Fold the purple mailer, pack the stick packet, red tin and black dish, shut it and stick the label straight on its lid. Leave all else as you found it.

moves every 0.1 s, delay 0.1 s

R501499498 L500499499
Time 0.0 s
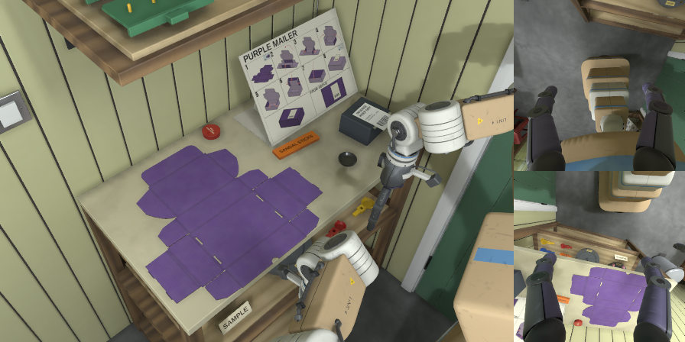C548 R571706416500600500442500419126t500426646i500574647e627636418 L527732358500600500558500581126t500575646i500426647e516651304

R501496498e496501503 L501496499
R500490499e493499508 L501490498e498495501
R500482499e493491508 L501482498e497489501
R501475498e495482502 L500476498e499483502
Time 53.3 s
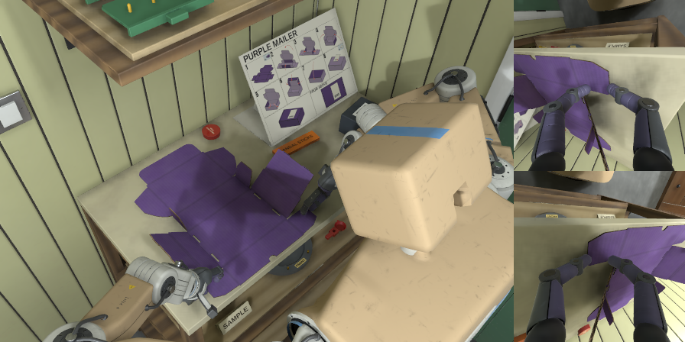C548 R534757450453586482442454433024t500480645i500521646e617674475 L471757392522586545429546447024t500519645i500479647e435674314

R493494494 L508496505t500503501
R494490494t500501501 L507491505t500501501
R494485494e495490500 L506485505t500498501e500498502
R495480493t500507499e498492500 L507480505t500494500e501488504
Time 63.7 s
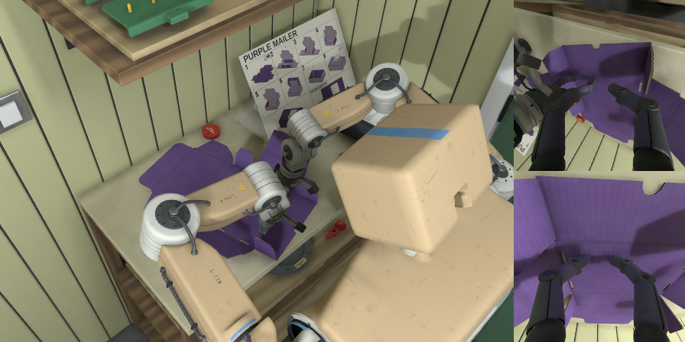C548 R514758460482598511448500415029t500477646i500522647e572663463 L511736430509586549445546430026t500521646i500479647e464659364

R503496500t500491502 L499499496496499502500
R503481500i500504501 L495499490491498505500
R504466500t500498500i500501500e509477500 L493498484486497507500
R508458500498500501500t500507498i500496498e514473501 L492498479482496509500
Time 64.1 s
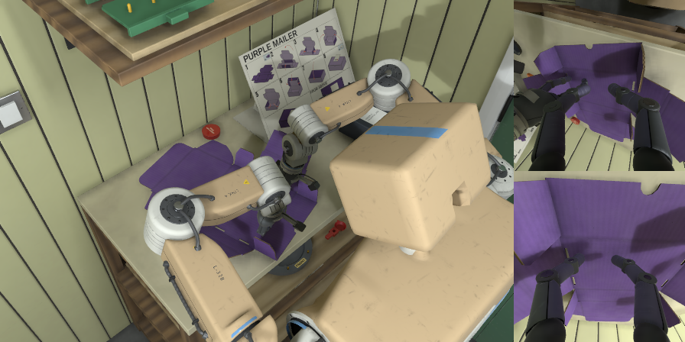C548 R514753460482598511448500415041t500469648i500526648e573661463 L509736427504591542445537425026t500521646i500479647e466657365

R519459504494499501500t500509498i500495499 L492499478482496509500e526485511
R533464509491498501500i500496499 L491500481485496508500e524485508
R539478512492498501500 L493503486490497505500e515490504
R536495512496499501500 L495506491
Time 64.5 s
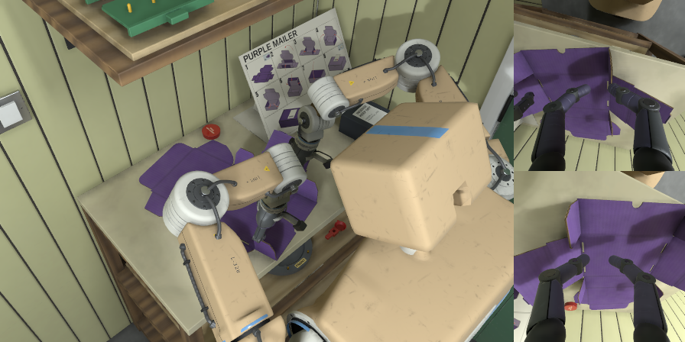C548 R524738463480598502449492414028t500477646i500522647e586650466 L505736419492598520446513417026t500521646i500479647e475650369

R526508509 L496510494
R517514506 L497514495
R510518503 L499518496
R505520501 L500521498
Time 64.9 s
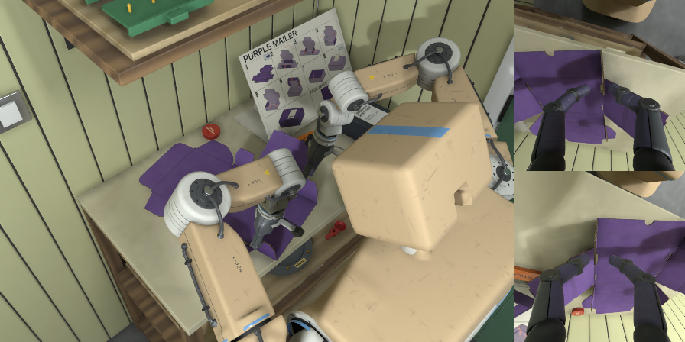C548 R534742467479598500450490414027t500478646i500522647e598652470 L503742417491598518447510416026t500521646i500479647e475651369

R501519499 L501520499
R500517498 L500517498
R500511498 L500511498
hold
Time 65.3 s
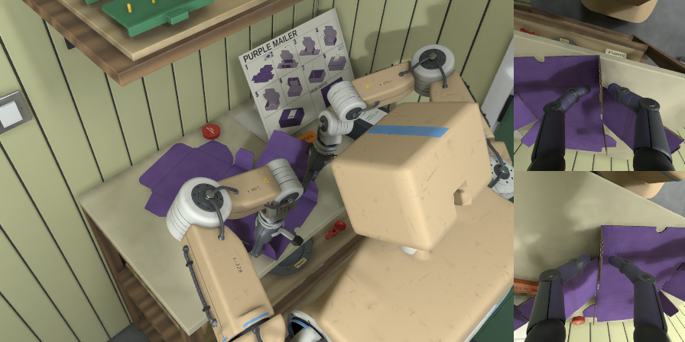C548 R535750467480598500450490414027t500478646i500522647e598657472 L504750417491598518447510416026t500521646i500479647e475657371

hold
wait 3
L499499498
R500498498
hold
